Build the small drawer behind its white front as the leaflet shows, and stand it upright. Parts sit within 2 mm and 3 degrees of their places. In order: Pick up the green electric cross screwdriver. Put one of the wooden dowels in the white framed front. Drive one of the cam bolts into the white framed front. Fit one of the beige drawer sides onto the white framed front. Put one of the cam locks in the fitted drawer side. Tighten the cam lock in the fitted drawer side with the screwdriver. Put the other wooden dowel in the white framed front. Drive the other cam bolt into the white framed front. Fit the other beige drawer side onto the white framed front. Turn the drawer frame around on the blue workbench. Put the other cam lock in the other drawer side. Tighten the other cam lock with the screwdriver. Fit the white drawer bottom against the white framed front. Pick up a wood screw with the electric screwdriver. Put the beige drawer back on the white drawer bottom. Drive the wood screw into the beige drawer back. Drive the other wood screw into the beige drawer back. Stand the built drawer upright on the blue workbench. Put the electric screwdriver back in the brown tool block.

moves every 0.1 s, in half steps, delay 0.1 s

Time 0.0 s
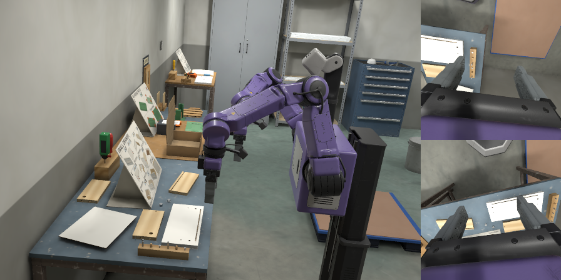C519 R538647630500600500491500400094e573582706 L512644536500600500491500400094e585563568

hold
R500496500 L500496500
R500484500e500484500 L500484500e500484500
R500466500e500468500 L500468500e500468500
R500448500e500450500 L500448500e502452499
R502434499e503444501 L502434499e504444499
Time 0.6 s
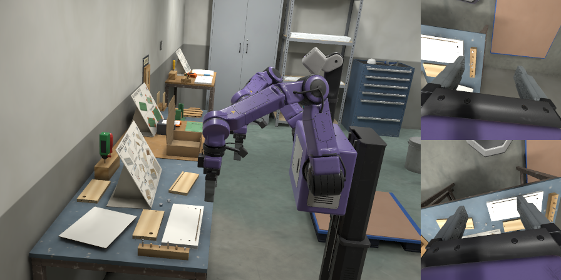C519 R538644630500600500491500400094e573580706 L512642536500600500491500400094e585561568

R502436499e503442501 L500434500e504444499
R500440500e502444499 L500440500e502444499
R500446500e500446500 L500446500e500446500
R498446501e500446500 L500446500e500446500
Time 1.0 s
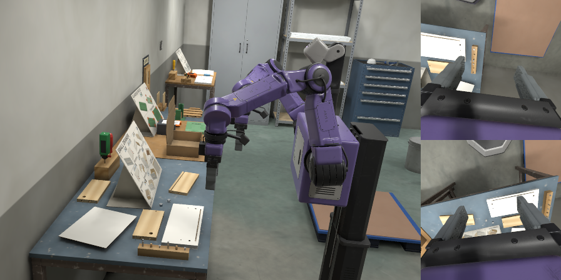C519 R538634630500600500491500400094e573571706 L512632536500600500491500400094e585552568

R500446500e500446500 L500446500e500446500
R501448502e500446500 L500446500e500446500
R503446501e500446500 L500446500e500446500
R500450500e500446500 L500450500e498446501
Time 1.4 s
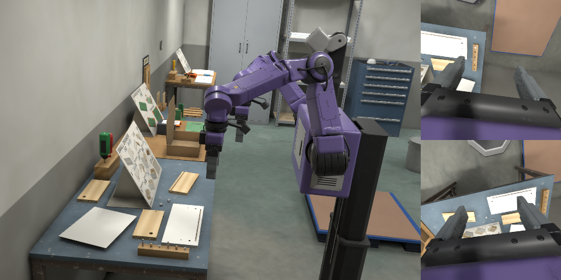C519 R538626630500600500491500400094e573562706 L512623536500600500491500400094e585544568

R500458500e496448501 L500458500e497446502
R500474500e496464501 L500474500e497462502
R500488500
hold
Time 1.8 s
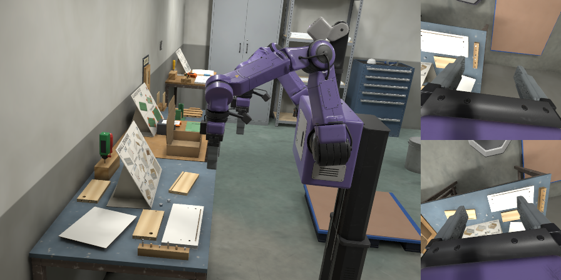C519 R538618630500600500491500400094e573554706 L512616536500600500491500400094e585535568

hold
hold
hold
B502500500
B510500500
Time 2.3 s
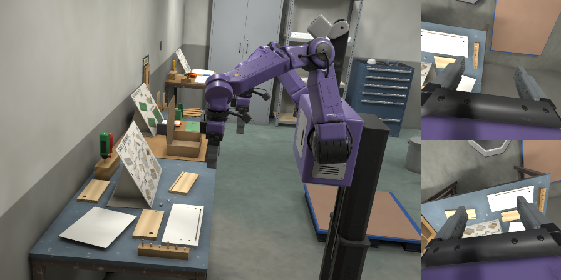C519 R538618630500600500491500400094e573553706 L512615536500600500491500400094e585535568

B524500500
B539500500
B551500500
B560500500
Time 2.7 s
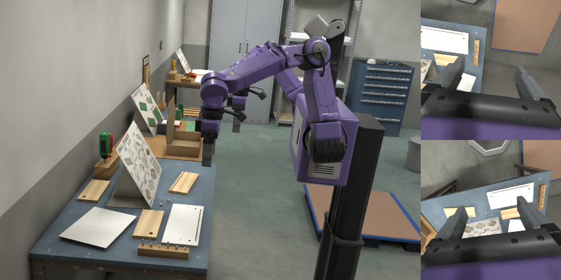C519 R532617630499600500491500400094e565553706 L505615537499600500491500400094e577535569

B566500500
B568500500
B565500501
B559500501
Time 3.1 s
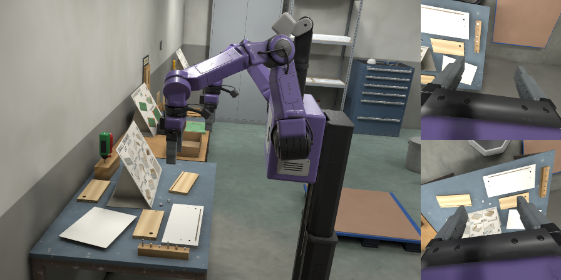C519 R505618633500600500491500400094e540553709 L478616539500600500491500400094e552535571

B549500500
B537500500
B523500500
B510500502
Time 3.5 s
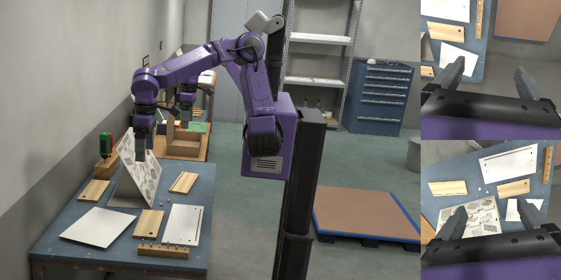C519 R484618634500600500491500400094e519553710 L457616541501600500491500400094e532535573

B501500509
B499500521
L506498498 B499500536
B500500548
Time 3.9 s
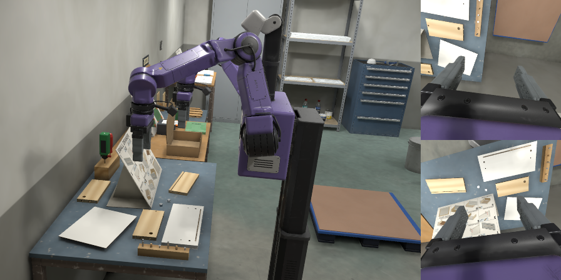C519 R483618633500600500493500400094e515553709 L458615539500600500494500400094e530535572

R492502496 L495504496 B500500559
L499502496 B500500568
B500500576
R506498498 B500500582
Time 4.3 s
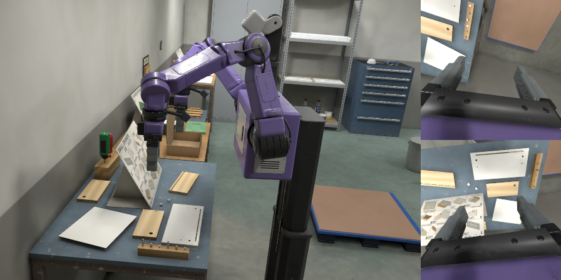C519 R480618619500600500509500400094e501553700 L470616522500600500509500400094e537535567

B500500585
B500500585
L500500500 B500500583
B500500579
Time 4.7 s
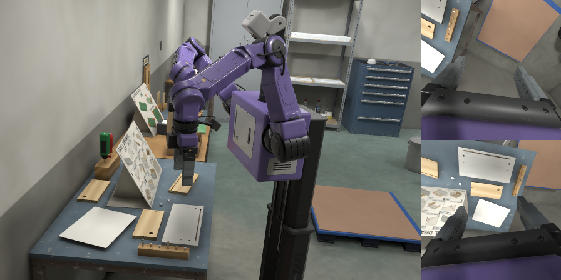C519 R481618598500600500531500405094e483553682 L494615502500600500531500405094e548535560

B500500573
B500500565
B500500555
L498498501 B500500544
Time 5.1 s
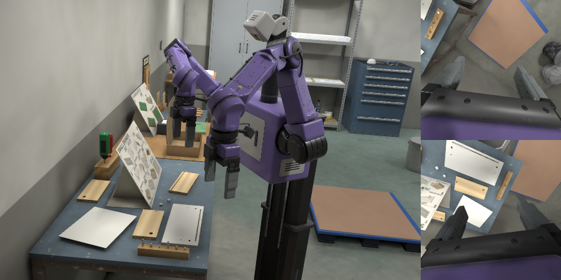C519 R486618580500600500550500413094e470553662 L518615489500600500550500413094e559535557

L497498502 B500500531
B500500517
R498500504 L497500502
L497500502
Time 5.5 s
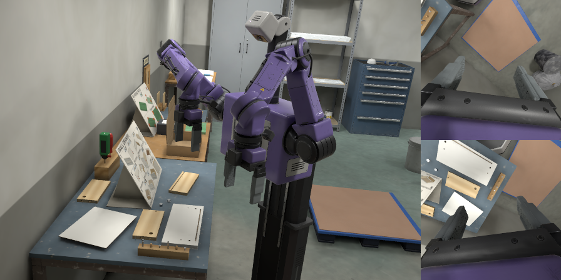C519 R489618572500600500558500418094e466553653 L530615484500600500558500419094e565535556

hold
hold
hold
hold
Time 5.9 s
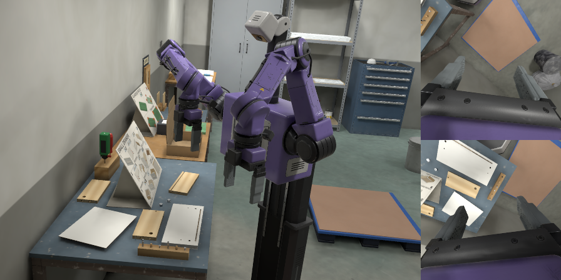C519 R489618573500600500558500418094e466553653 L529615485500600500558500419094e564535556

hold
hold
R464508529501516502500
R429514556503530501474
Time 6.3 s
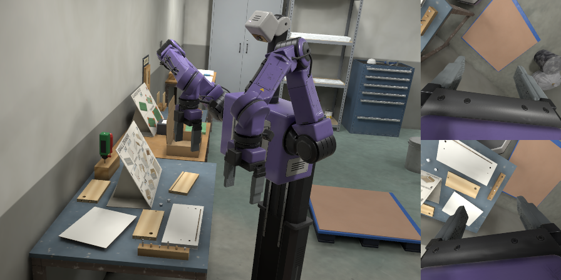C519 R489618573500600500558500418094e466553653 L529615484500600500558500419094e564535556

R399520583506544501500
R388522592506548501500
R386524596506550501500
R387524593507550503500
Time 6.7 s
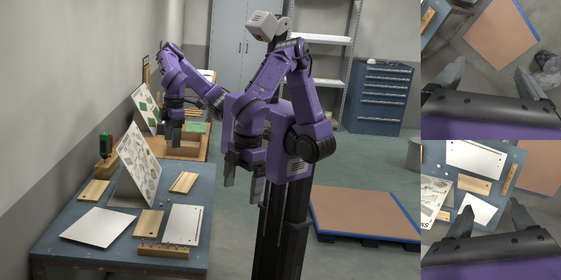C519 R474621585500600502538502407068e464557665 L529615484500600500558500419094e564535556

R387524591507550503500
R389522590507550503500
R388524592507550503500
R389524594507550503500
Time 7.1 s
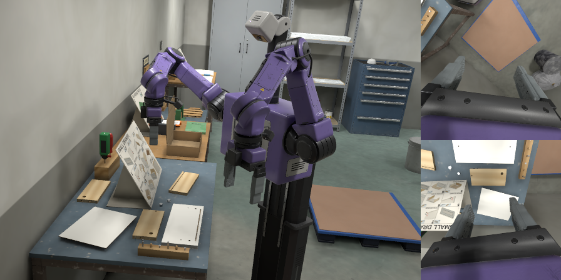C519 R456625599500600504511504401068e464564679 L530615484500600500558500419094e564535556

R392524597508550504500
R398524600508550504500
R405524603509550506500
R409524605509550506500e511554553
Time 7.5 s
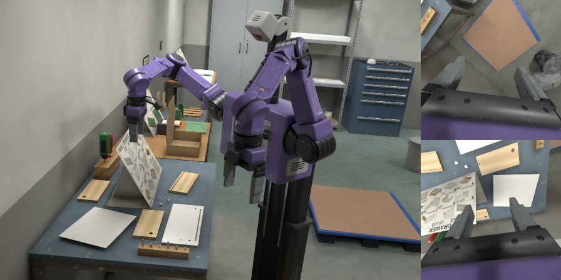C519 R439629615501600507483507402068e465571689 L529615484500600500558500419094e564535556

R411524609507550507500e507570551
R414524609507550507500e506580549
R416526613507550507500e509574542
R416526613509550506500e510564534
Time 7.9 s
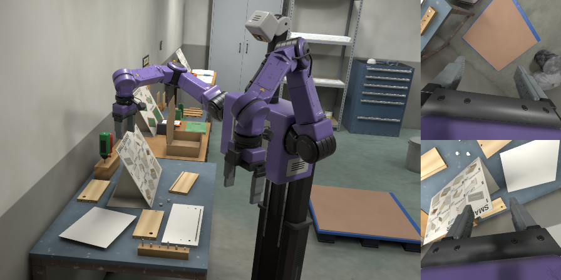C519 R425633632500599510457509410068e467581698 L529615484500600500558500419094e564535556

R419524613509550506500e510554527
R419524613509550506500e508544519
R421524614507550507500
R425524616507550507500
